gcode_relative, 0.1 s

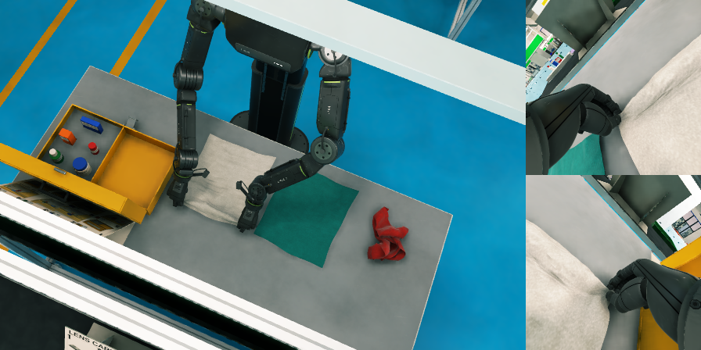R 546 -123 13, 0 0 -100, 100 1 0, 0, tips 14 39 101, 19 49 105, 4 46 103, -8 35 47, -18 35 42. L 536 130 13, 0 0 -100, -100 0 0, 0, tips 15 -40 101, 21 -48 105, 6 -44 103, -9 -35 47, -18 -35 43. Base. Camera 1054 310 1894, -36 -10 -93, -40 92 6

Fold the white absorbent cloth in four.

T1 G91 G1 X-3.1 Y0.1 Z7.2
T1 M100 (middle) -0.3 -2.0 -0.1
T2 G91 G1 X-3.2 Y0.0 Z6.0
